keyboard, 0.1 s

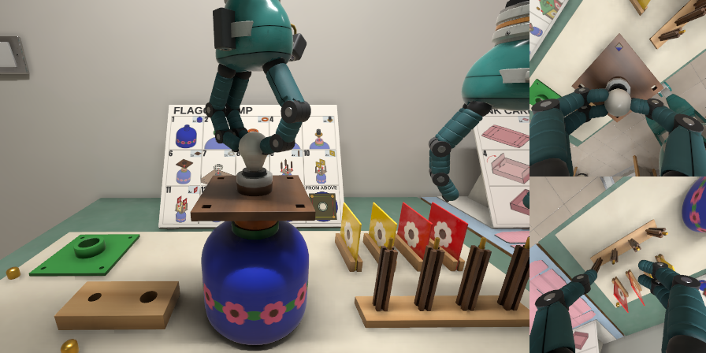R 249 97 264, 0 100 0, -89 -1 46, 58, tips 0 -38 146, 12 36 147, -12 37 146. L -12 58 283, 0 100 -1, 70 0 -72, 24, tips 0 23 129, 12 -19 130, -12 -19 131. Base. Head 0 17. Camera 282, 0 30 96, 100 0 0

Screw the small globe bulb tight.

L> e3 x15
